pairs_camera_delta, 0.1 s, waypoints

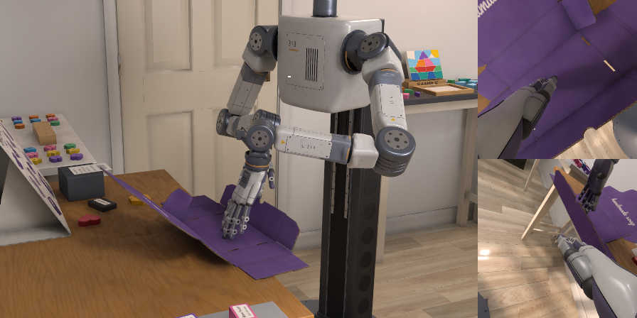R 71 104 1996, 0 96 27, -26 26 -93, 29, tips 55 104 75, 26 143 97, 4 153 102, -17 141 102, -40 123 85. L 52 140 1714, 44 72 53, 77 -61 18, 30, tips 55 -104 75, 27 -144 96, 4 -154 101, -18 -145 98, -40 -121 88. Base. Camera 1493, 0 -96 -28

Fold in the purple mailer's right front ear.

R: position x=-4 y=+0 z=+3 rotation rx=+0.3 ry=-0.4 rz=-0.2 grip=+1 thumb thumb_x=+1 thumb_y=+0 thumb_z=+0 middle middle_x=+0 middle_y=+0 middle_z=+0 ring ring_x=+0 ring_y=+3 ring_z=-4 little little_x=+0 little_y=+0 little_z=+0 | L: position x=+7 y=+9 z=+5 rotation rx=+2.4 ry=+0.8 rz=-4.2 grip=-15 thumb thumb_x=+0 thumb_y=+0 thumb_z=-1 index index_x=+0 index_y=+0 index_z=+0 middle middle_x=-2 middle_y=+21 middle_z=+18 ring ring_x=+0 ring_y=+0 ring_z=+0 little little_x=+0 little_y=+1 little_z=+0 | base forward=+0 left=+0 turn_left=+0.0
